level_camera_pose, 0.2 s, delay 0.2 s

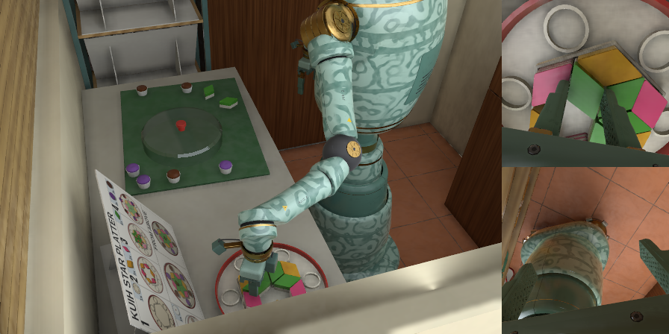R 220 1041 1617, -1 100 -1, 56 1 83, 110. L 13 990 680, 0 100 0, 28 0 96, 35. Base. Camera 1034, 0 67 74, 100 0 0
R555760654499600499556501583110 L503748420500600500528500596035 B500500500

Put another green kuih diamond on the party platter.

L503748420500600500528500596032
